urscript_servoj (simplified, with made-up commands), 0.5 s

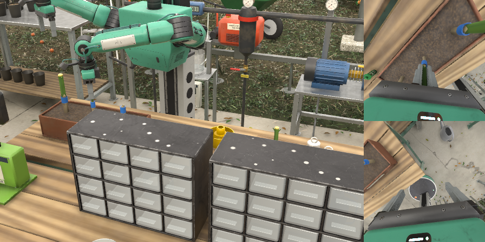R joints 129 51 -100 104 -61 105 -111, 507 -275 358, -1 0 -100, -26 -96 0, 110. L joints 114 24 -112 81 113 -82 9, 664 122 189, 0 0 -100, -67 -74 0, 11. Torso joints 602. Base. Camera 1763 1314 909, -73 -50 -47, -55 83 -2
right: servoj([2.2575, 0.8963, -1.7482, 1.8069, -1.0666, 1.8269, -1.9388])
right: rq_move(0)
left: servoj([1.9829, 0.4228, -1.9604, 1.4190, 1.9730, -1.4338, 0.1546])
left: rq_move(229)
set_torso([0.602])
set_base([0.000, 0.000, 0.0000])

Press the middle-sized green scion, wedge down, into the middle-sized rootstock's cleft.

left: servoj([1.9841, 0.4204, -1.9574, 1.4131, 1.9752, -1.4405, 0.1522])
left: rq_move(175)
